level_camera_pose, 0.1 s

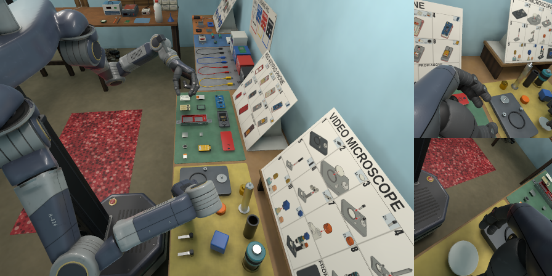R -71 674 360, 0 100 0, -49 0 87, 72, tips 15 3 125, 24 90 126, 6 90 125, -10 40 66, -21 39 60. L -83 491 735, -5 57 -82, -100 1 6, 30, tips 15 -24 124, 24 -69 126, 6 -69 125, -10 -40 66, -22 -39 60. Base. Camera 739, 0 71 71, 100 -1 0
R482669340500600500451500587072t500500500i500500500m500500500r500500500l500500500 L479623434495557418400501506030t500500500i500500500m500500500r500500500l500500500 B500500500

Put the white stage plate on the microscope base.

R482670340500600500452500588072 L479623434495557418400500506030
